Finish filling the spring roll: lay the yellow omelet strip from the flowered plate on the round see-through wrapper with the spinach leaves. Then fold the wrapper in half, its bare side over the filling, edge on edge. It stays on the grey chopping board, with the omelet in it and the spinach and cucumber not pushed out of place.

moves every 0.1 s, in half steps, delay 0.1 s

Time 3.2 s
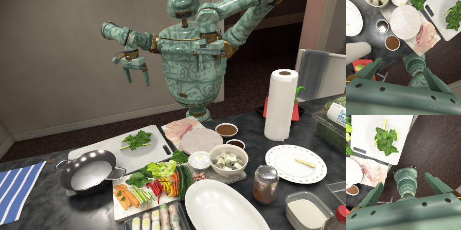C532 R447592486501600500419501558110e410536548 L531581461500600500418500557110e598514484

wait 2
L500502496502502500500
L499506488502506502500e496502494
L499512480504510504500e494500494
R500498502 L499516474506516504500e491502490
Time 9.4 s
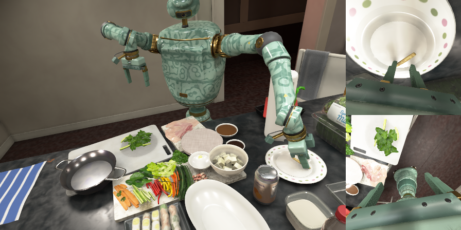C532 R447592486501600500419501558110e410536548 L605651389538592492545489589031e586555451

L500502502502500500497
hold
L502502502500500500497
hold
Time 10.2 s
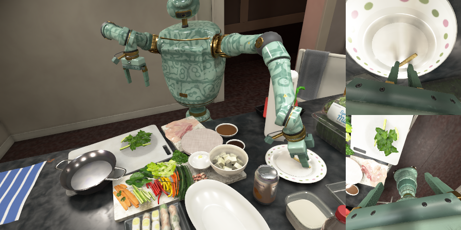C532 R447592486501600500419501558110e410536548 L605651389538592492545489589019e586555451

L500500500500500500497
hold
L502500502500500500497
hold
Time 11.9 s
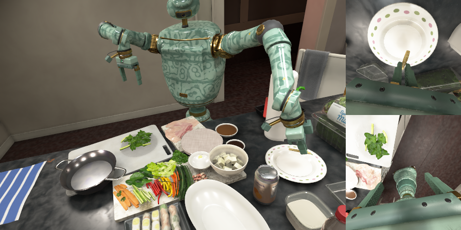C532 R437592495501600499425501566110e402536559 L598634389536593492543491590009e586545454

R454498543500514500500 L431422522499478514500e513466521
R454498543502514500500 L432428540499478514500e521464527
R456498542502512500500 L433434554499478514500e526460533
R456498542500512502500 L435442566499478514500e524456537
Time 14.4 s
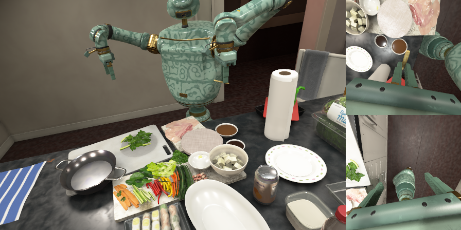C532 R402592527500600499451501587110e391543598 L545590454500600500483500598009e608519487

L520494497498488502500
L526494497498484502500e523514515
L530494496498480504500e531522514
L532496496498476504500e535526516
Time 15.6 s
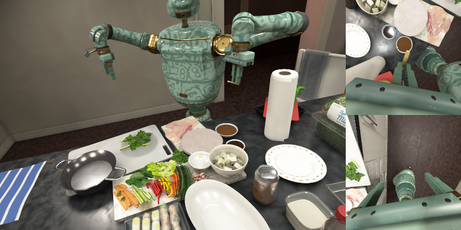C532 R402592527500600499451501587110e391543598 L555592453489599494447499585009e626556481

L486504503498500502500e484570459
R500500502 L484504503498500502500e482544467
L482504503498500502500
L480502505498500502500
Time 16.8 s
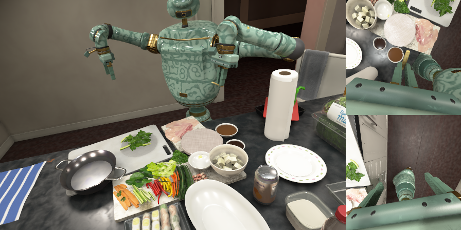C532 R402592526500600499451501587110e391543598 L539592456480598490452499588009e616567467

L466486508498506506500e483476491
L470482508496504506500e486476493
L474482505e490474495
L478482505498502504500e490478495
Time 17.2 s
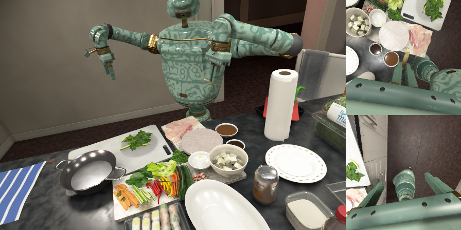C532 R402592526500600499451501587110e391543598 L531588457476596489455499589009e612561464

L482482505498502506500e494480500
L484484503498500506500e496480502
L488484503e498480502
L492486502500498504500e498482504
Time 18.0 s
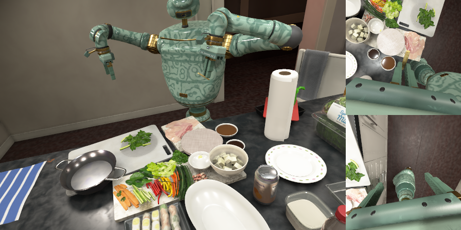C532 R402592527500600499451501587110e391543598 L526583458471595487455498589009e610555464

hold
hold
L484506497500502498500
L464512492502502496500
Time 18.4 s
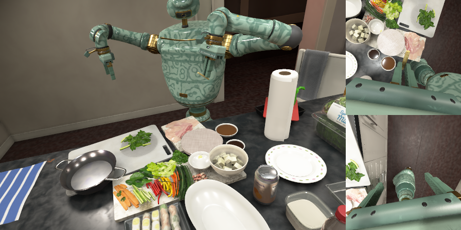C532 R402592527500600499451501587110e391543598 L525583458472595487455499589009e609554463

L443516487504502492500
L429520484504504492500e428464468
L417526482503506490500e414468465
L409526481501506490500e396472466
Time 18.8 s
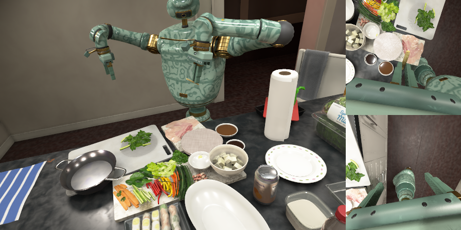C532 R402592527500600499451501587110e391543598 L512587455477597490457499590009e598549458

L405528481503506490500
L405528481503508490500
L405528479503508490500
L405528479503506490500
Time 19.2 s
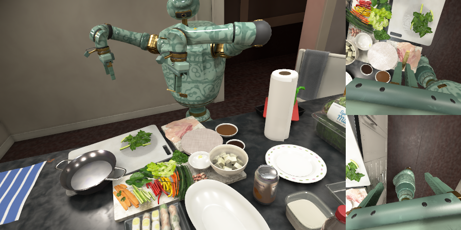C532 R402592527500600499451501587110e391543598 L489594450487599495463500593009e569544450

L405528479503506490500
L405528479501506490500
L405528481501506490500
L409526481504506492500
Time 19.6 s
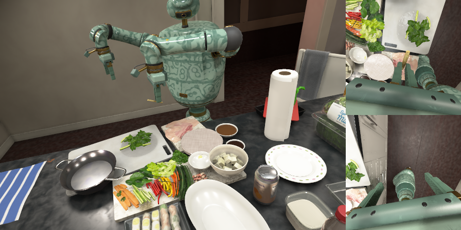C532 R402592527500600499451501587110e391543598 L468600446496600498467500594009e543547452

L415524481502506494500
L423522482502504496500
L433520486500502498500
L443516487
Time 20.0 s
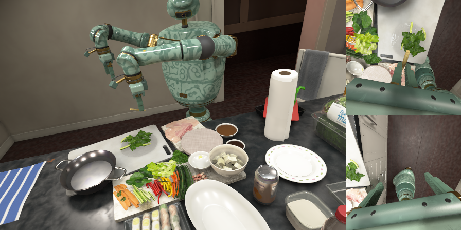C532 R402592527500600499451501587110e391543598 L450606442501600501470499595009e520554460

L453512488
L466508492
L482504495
L494500498
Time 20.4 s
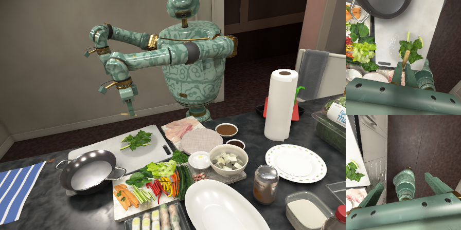C532 R401592527500600499451501587110e391543598 L442608440500600500470500595009e509558468

hold
hold
hold
hold
R500504500e498508496 L502504500
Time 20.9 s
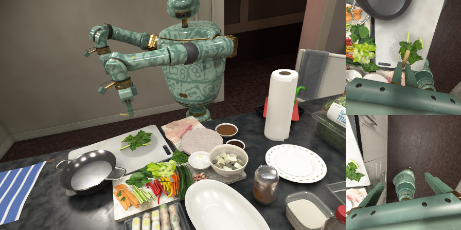C532 R402592527500600499451501587110e391543598 L442608440500600500470500595009e509558468

R500516500e494528496 L502518500e501528490
R500530498502500500500e490546493 L500536500502500498500e501554484
R500546498e488560493 L500548498e503566478
R500556498e486568495 L500556498e507570474
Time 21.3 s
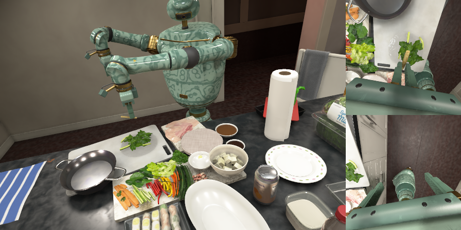C532 R401596526500600500451500587110e389548597 L442612440500600500470500595009e510564466

R500546500e488560497 L500548500e507560476
R502538502e490552497 L502540502e505552478
R502536502500500498500e490550497 L502536502e505546480
R500534500e492546496 L500534500e503542482
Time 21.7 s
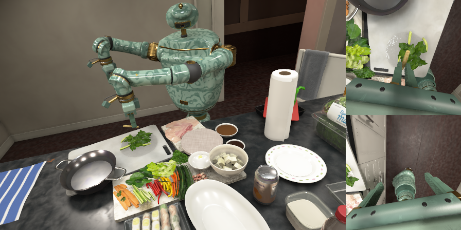C532 R401608526500600500451500587110e386565596 L442624440500600500470500595009e511580459

R500534500e492546496 L500532500e503540482
R502532502e492546496 L502532502e505538480
R504530504e492546496 L502528502e505534480
R502518504498500502500e492542496 L502518504e503528482
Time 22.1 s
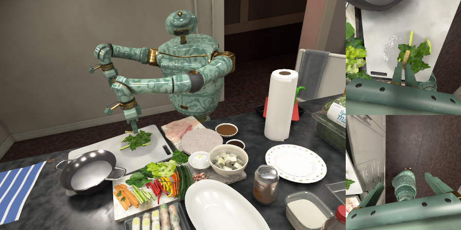C532 R401616526501600500451501587110e384575595 L442631440500600500470500595009e512589455

Re496524496 L502502502
R502498502
hold
L500502502
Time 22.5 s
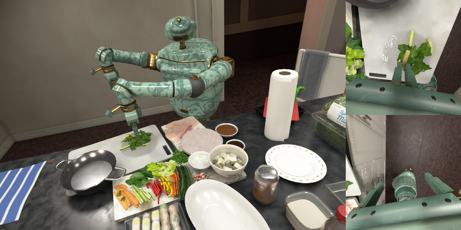C532 R402617527500600499451501587110e384578595 L442632440500600500470500595009e513590453

hold
L500504504500500498500
L501512512502502492500
L501524518505502484500
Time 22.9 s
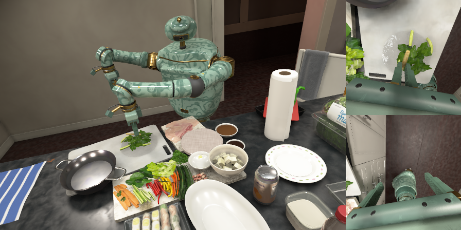C532 R402617527500600499451501587110e384578595 L442633440502600501470500595009e511591454

L501534520507500476500
L501540520507500476500
L501538516505500484500
L503534510502500492500
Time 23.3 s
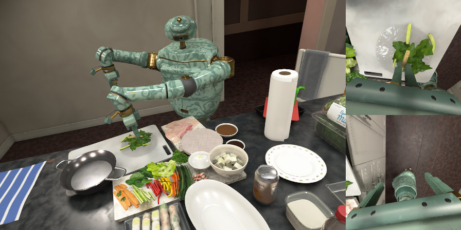C532 R401617527500600499451501587110e383578595 L442641444518598506470500595009e501594463

L502528506
L500520502
L500508500
hold
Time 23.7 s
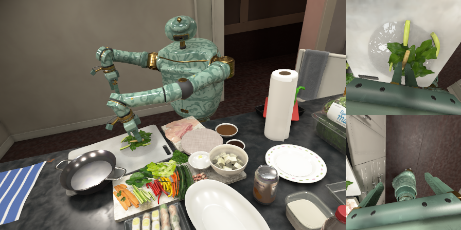C532 R402617527500600499451501587110e384578595 L442647445520598506470500596009e501596463

hold
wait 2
L502500500
hold
hold
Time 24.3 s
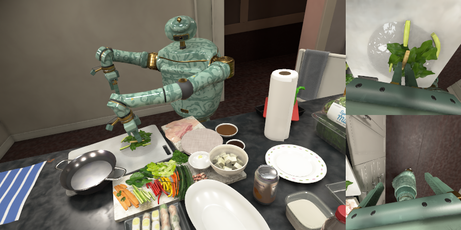C532 R401617527500600499451501587110e384578595 L442647445520598506470500595009e501596463

L502498500500500500517
hold
hold
hold
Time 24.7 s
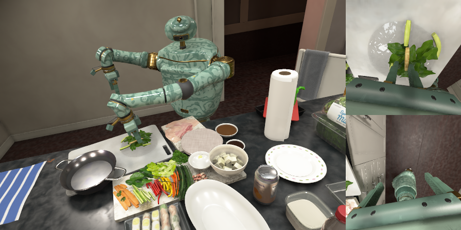C532 R402617527500600499451501587110e384578595 L443647445520598506470500595026e501596463

hold
L500484500500500504500
L500462498498500508500
L505454476495500514500
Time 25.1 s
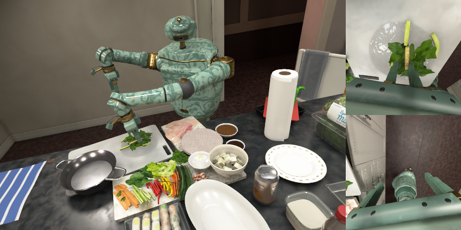C532 R401617527500600499451501587110e383578595 L442643445517598505470500596026e503594461

L509464445491500523500
L514484429493500522500
L518502427495500518500
L519508437497500510500
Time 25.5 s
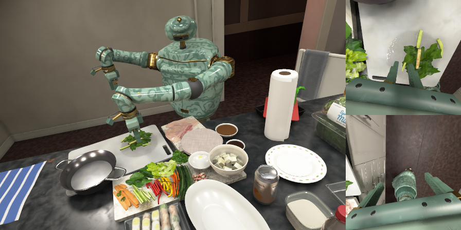C532 R402617526500600499451501587110e384578595 L445639431502600500470500596026e512594453

L516506453
L509504474
L503502490
hold
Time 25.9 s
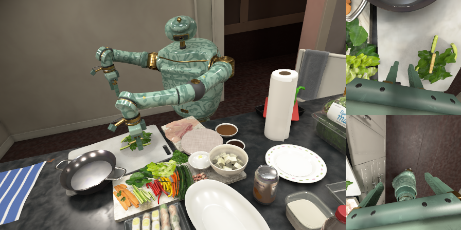C532 R401617527500600499451501587110e384578595 L447640424500600500470500596026e513595453

hold
L500514500
L500530498
L500538498
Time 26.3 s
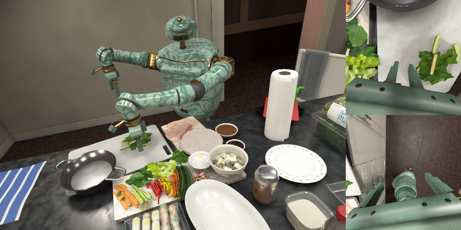C532 R402617527500600499451501587110e384578595 L447643424500600500470500596026e513596453

L500536498
L500530500
L500522502
L502510500
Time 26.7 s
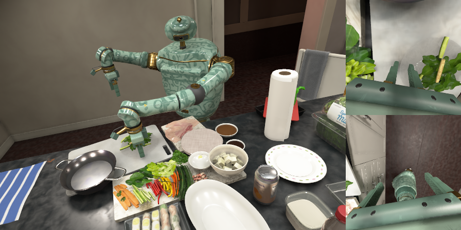C532 R402617527500600499451501587110e383578595 L446649423500600500470500596026e512600453

L502508500
hold
hold
L502508500500500500497
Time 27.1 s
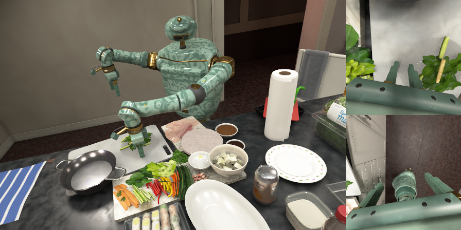C532 R402617527500600499451501587110e384578595 L447649423500600500470500596026e513600453

hold
hold
hold
L502508500500500498497
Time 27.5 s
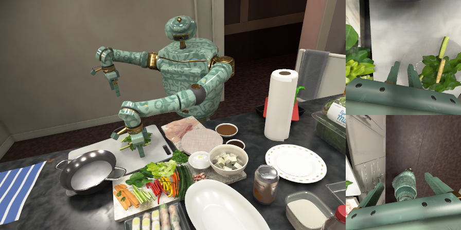C532 R402617527500600499451501587110e383578595 L446649423499600500471500596023e513600453

hold
L502508498498500498497
hold
L502508498500500500497
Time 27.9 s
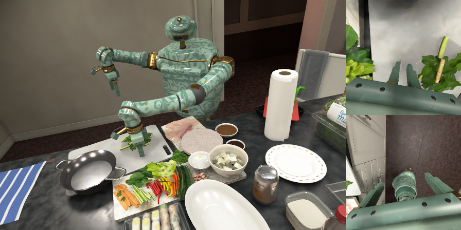C532 R402617527500600499451501587110e383578595 L446649424500600500471500596019e513600453

hold
L504508496500498498497
hold
L504508496498500498497
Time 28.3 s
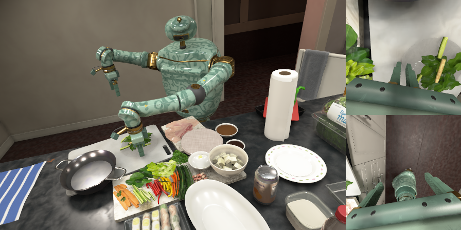C532 R402617527500600499451501587110e383578595 L446649424499600501470499595014e513600453

hold
L504508496498500498497
hold
L504508496500500500497
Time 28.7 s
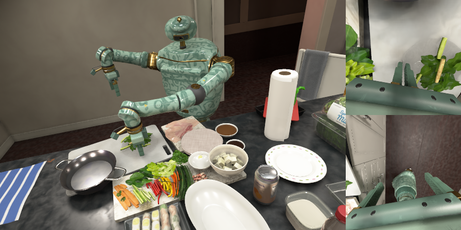C532 R402617527500600499451501587110e383578595 L446649424500600500471500596007e513600453

hold
hold
hold
hold
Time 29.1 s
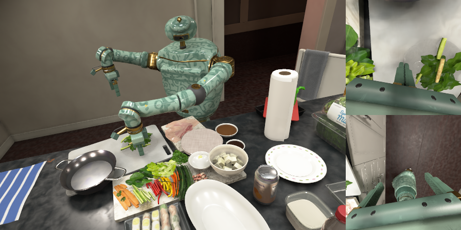C532 R402617527500600499451501587110e383578595 L446649424499600500471499596002e513600453

L504498498
L504488498
L500474500
L498462508
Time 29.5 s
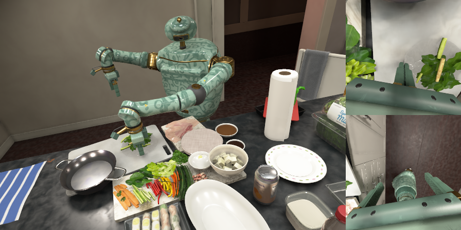C532 R402617526500600499451501587110e383578595 L447647423500600500471500596001e513599453

L497460518
L495464524
L494468528
L490472535
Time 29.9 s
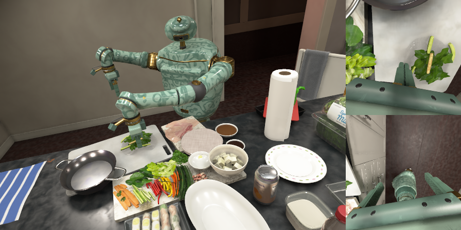C532 R402617527500600499451501587110e383578595 L446640427499600500471500596001e513596452

L490476539
L488480541
L488486543
L488490545
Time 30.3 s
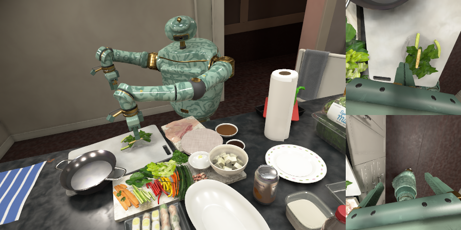C532 R402617527500600499451501587110e384578595 L443635437500600500470500596001e513593453

L488494545e494488504
L486498545
L486502545500500500500
L488508545
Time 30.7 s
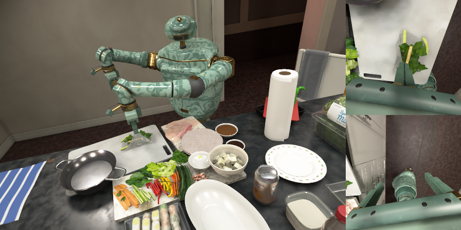C532 R402617527500600499451501587110e384578595 L440635447500600500471500596001e512591454

L488510541
L490514539
L492518534
L494522528
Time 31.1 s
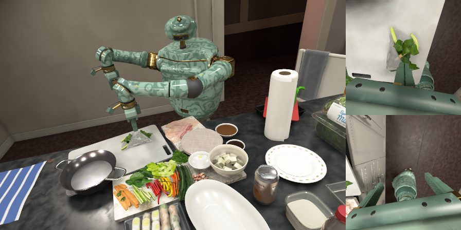C532 R402617527500600499451501587110e384578595 L438638455500600500471500596001e510592455

L495522520
L497522514
L499518510
L500514506
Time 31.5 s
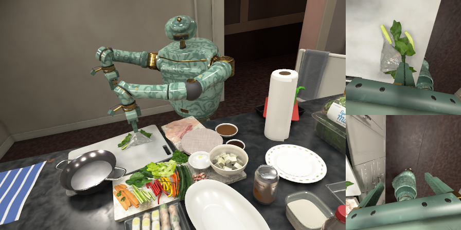C532 R401617527500600499451501587110e384578595 L437643459500600500471500596001e509595456

L502508502
hold
hold
hold
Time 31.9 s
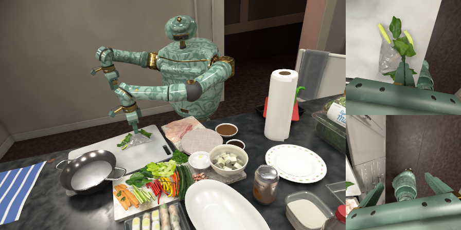C532 R402617527500600499451501587110e384578595 L437644459500600500471500596001e510596455

hold
hold
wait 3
L500500502
hold
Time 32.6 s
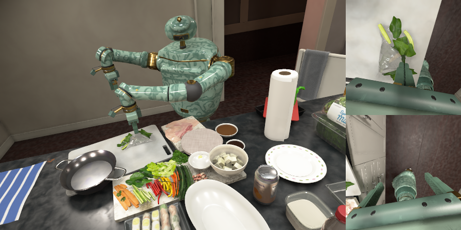C532 R401617527500600499451501587110e384578595 L437644459500600500471500596001e510596455

hold
hold
hold
hold
